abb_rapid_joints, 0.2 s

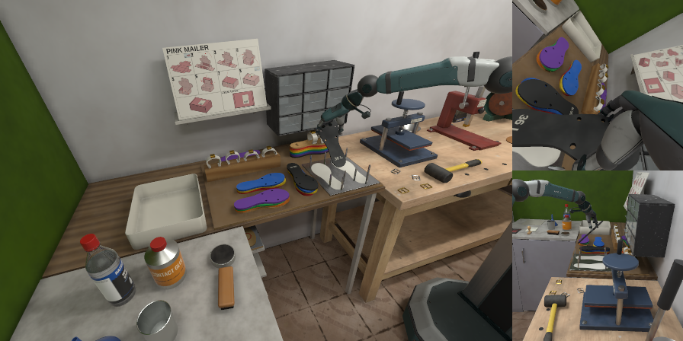R joints 47 52 52 34 -30, 584 -564 1140, -13 -30 -95, 92 -40 0, 53, tips 15 0 125, 15 93 126, 6 45 64. Torso joints 731. Base. Camera 1135 278 1581, -21 -82 -54, -96 29 -6
MoveAbsJ [46.8,52.2,52.2,34.5,-29.5], vmax, fine, tool0;
g_MoveTo 53.3;
Set_thumb [15.2,0.3,124.9];
Set_index [15.5,92.5,125.8];
Set_middle [6.3,44.7,63.9];
Set_torso [731.3];
Set_base [0.0,0.0,0.0];

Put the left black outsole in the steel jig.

MoveAbsJ [46.7,51.8,55.2,32.4,-28.7], vmax, fine, tool0;
g_MoveTo 38.3;
Set_thumb [16.2,25.2,124.8];
Set_index [16.6,68.0,125.7];
Set_middle [6.3,44.8,63.8];
